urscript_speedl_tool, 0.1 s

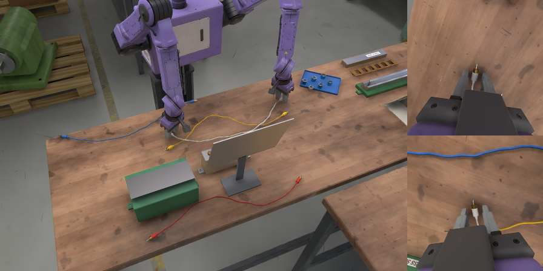R -148 1053 917, -14 98 11, 62 0 78, 34. L 360 1053 1133, 14 98 11, 62 0 -78, 31. Base. Camera 1069, -1 76 65, 100 1 0

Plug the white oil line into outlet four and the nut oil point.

speedl(in_tool([0.000, 0.000, 0.000, 0.00, 0.00, 0.00]), a=5) # right
rq_move(255) # right
speedl(in_tool([0.000, 0.000, 0.000, 0.00, 0.00, 0.00]), a=5) # left
rq_move(238) # left
set_base([0.000, 0.000, 0.00])
